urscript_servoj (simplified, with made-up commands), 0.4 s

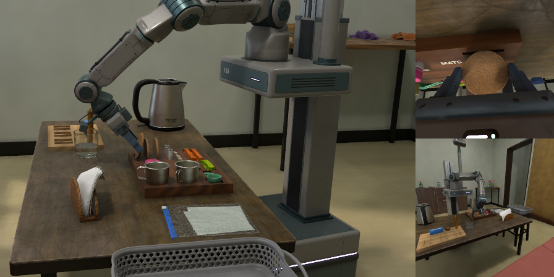R joints -24 86 -39 70 48 83 -17, 518 42 70, -62 11 -77, -17 -99 0, 79. Torso joints 438. Base. Camera 985 1555 512, -41 -88 -26, -91 41 4
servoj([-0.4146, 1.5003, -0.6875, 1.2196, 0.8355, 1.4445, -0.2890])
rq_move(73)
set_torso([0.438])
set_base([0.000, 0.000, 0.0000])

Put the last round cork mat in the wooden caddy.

servoj([-0.3166, 1.6154, -0.6608, 0.9517, 0.7800, 1.6724, -0.1917])
rq_move(87)
set_base([0.000, 0.000, -0.0003])
